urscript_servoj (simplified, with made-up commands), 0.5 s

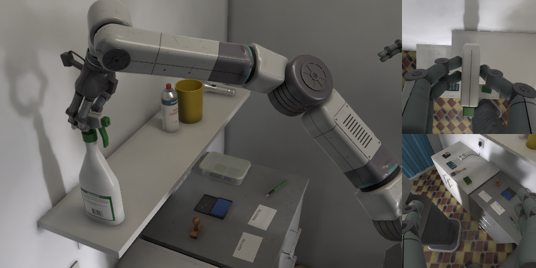R joints 80 40 -32 110 123 -90 74, 430 -69 255, -10 80 -60, 99 12 -1, 126, tips 0 -75 146, 12 74 147, -12 74 147. L joints 137 23 78 56 65 89 -133, 373 829 291, 28 27 -92, 70 -71 0, 20, tips 0 21 145, 12 -16 147, -12 -16 147. Torso joints 433. Camera -444 863 753, 79 -28 -54, -34 -94 -1
right: servoj([1.3908, 0.7060, -0.5671, 1.9250, 2.1387, -1.5624, 1.2918])
right: rq_move(0)
right: set_thumb([0.000, -0.075, 0.146])
right: set_index([0.012, 0.074, 0.147])
right: set_middle([-0.012, 0.074, 0.147])
left: servoj([2.3992, 0.3939, 1.3626, 0.9736, 1.1270, 1.5498, -2.3138])
left: rq_move(215)
left: set_thumb([0.000, 0.021, 0.145])
left: set_index([0.012, -0.016, 0.147])
left: set_middle([-0.012, -0.016, 0.147])
set_torso([0.433])

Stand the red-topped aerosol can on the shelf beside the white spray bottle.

right: servoj([1.3900, 0.7084, -0.5653, 1.9268, 2.1404, -1.5624, 1.2919])
left: servoj([2.4463, 0.4113, 1.3196, 0.8837, 1.1111, 1.6154, -2.2755])
left: rq_move(137)
left: set_thumb([0.000, 0.041, 0.145])
left: set_index([0.012, -0.037, 0.147])
left: set_middle([-0.012, -0.038, 0.147])
